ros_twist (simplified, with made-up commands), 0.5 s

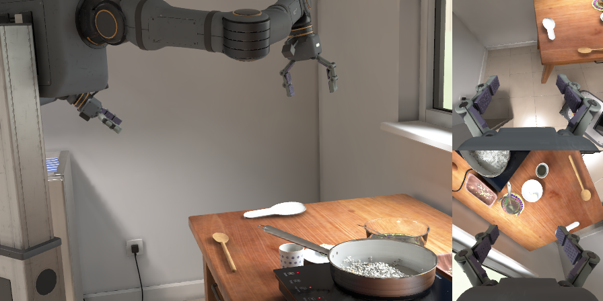R 458 -487 459, 15 -11 -98, 0 99 -11, 106. L 570 282 317, 56 -52 -65, -73 -68 -9, 106. Camera -941 -1147 632, 82 54 -20, 54 -84 -5

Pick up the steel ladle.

right_twist: {linear: {x: 0.101, y: -0.097, z: -0.139}, angular: {x: -0.57, y: -0.33, z: 0.06}}
right_gripper: {position: 0.106}
left_twist: {linear: {x: 0.000, y: 0.000, z: 0.000}, angular: {x: 0.00, y: 0.00, z: 0.00}}
left_gripper: {position: 0.106}
